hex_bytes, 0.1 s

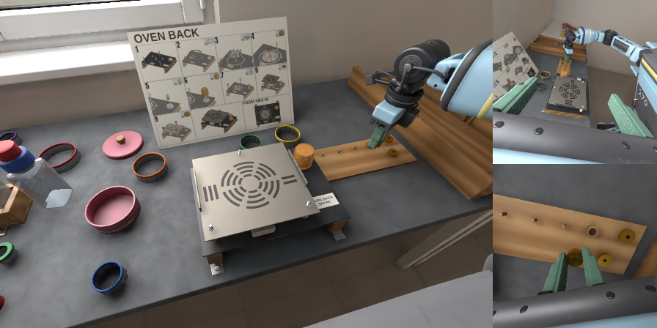R 340 421 451, 0 100 0, 77 0 64, 24. L -296 65 235, 92 33 24, 25 0 -97, 110. Base. Head -14 49. Camera 1285, 0 75 66, 100 0 0

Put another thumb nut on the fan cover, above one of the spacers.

8597777817FE800720FFF800800800800800800000800800800800800
